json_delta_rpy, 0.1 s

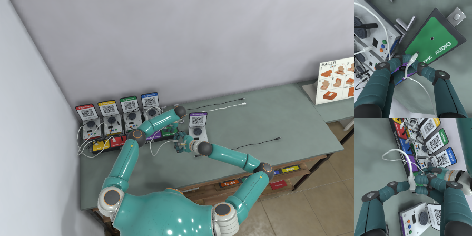R 494 31 186, 45 71 -55, 77 1 64, 8, tips 0 -15 129, 12 10 130, -12 11 130. L 635 118 74, 7 41 -91, -52 -76 -39, 0, tips 0 5 143, 12 -11 147, -12 0 141. Base. Camera -227 -99 1388, 59 10 -80, 15 -99 -1

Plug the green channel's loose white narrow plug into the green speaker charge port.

{"right": {"grip": 0.00}, "left": {"position": {"x": -0.1, "y": 0.0, "z": -1.4}}}
